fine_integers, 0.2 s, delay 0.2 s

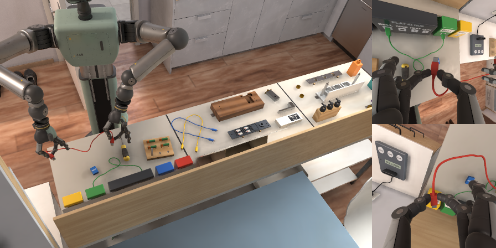R 615 -222 232, 29 -1 -96, -60 78 -19, 9, tips 0 -14 143, 23 77 145, 0 12 146, -23 78 145. L 566 67 237, 39 -34 -86, 6 -92 39, 9, tips 0 14 143, 23 -77 145, 0 -12 146, -23 -77 146. Base. Camera 1575 116 1558, -61 19 -77, 20 98 7
61479,-22196,23249,-9507,27014,-1492,863,0,-1429,14330,2303,7696,14538,0,1204,14603,-2303,7759,14533,56637,6703,23698,27060,1886,5298,868,0,1411,14347,2303,-7740,14524,0,-1227,14553,-2303,-7704,14565,0,0,0

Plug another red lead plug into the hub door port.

61984,-22817,26376,-3115,27754,-363,0,0,1656,12534,2303,7706,14480,0,-3390,11011,-2303,7735,14470,57514,7138,26480,27053,-4663,8807,0,0,-1623,12494,2303,-7702,14591,0,3285,11062,-2303,-7713,14559,5,0,1
